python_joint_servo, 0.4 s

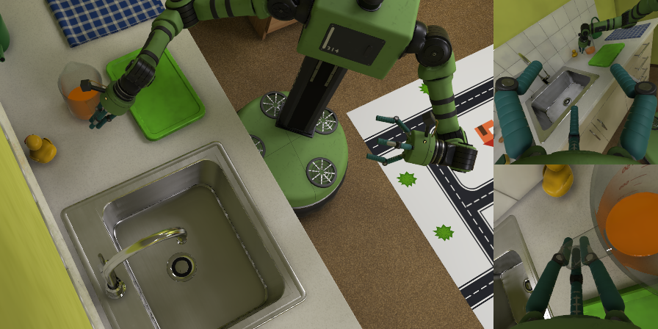R joints 9 63 6 92 -144 76 42, 493 -617 986, 45 -45 -77, -70 -72 1, 16. L joints 32 34 3 120 -64 78 -28, 404 105 1240, 7 -99 -7, -100 -7 2, 102. Torso joints 772. Camera 1121 -211 2550, -38 2 -92, -27 95 14
right.servo_j([0.160, 1.099, 0.106, 1.600, -2.513, 1.332, 0.736])
right.gripper.move(0.016)
left.servo_j([0.556, 0.594, 0.060, 2.095, -1.120, 1.355, -0.493])
left.gripper.move(0.102)
torso.move(0.772)

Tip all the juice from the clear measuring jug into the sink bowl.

right.servo_j([0.162, 1.113, 0.126, 1.610, -2.485, 1.344, 0.730])
right.gripper.move(0.000)
